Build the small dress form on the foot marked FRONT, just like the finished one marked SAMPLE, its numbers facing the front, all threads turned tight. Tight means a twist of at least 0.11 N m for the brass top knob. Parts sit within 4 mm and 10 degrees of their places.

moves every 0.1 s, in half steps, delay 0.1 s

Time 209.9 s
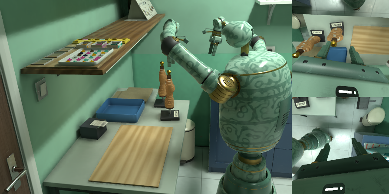C523 R605634753476596489491510599069e675613726 L531624663499600501461500408060e522580591

L546498408
L532496432
L516498465
hold
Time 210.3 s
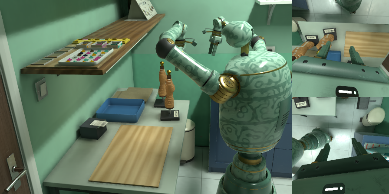C523 R605634753476596489491509599069e675613726 L539624645499600501461501408060e517579576

L502500499
hold
hold
hold
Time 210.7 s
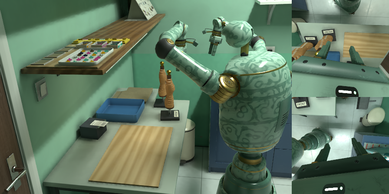C523 R605634753476596489491510599069e675613726 L540624643500600500461500408060e516579575

hold
hold
hold
hold
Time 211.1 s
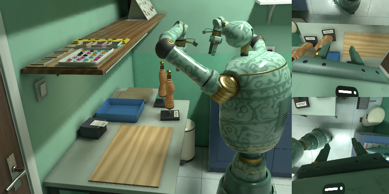C523 R605634753476596489491509599069e675613726 L540624643500600500461500408060e516579576

hold
hold
hold
hold
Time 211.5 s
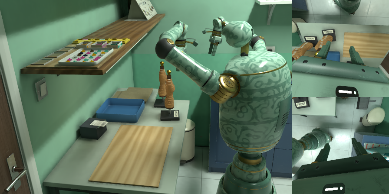C523 R605634753476596489491509599069e675613726 L540624643500600500461500408060e516579576

done
